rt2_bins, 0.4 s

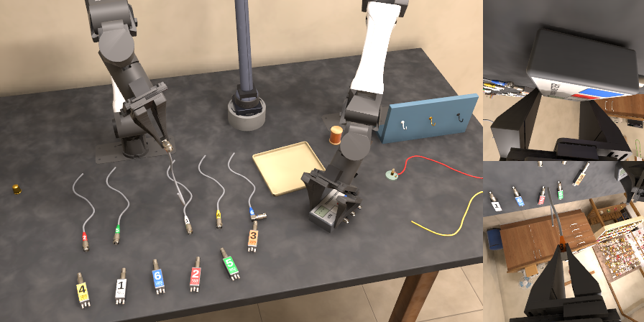R 309 -228 243, 65 37 -66, -33 93 19, 10. L 377 99 20, 43 -53 -73, 79 61 3, 60. Camera 1065 -229 939, -69 14 -71, 20 98 0

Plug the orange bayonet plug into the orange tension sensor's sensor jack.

0 128 128 128 128 128 128 255 129 127 123 124 129 130 1
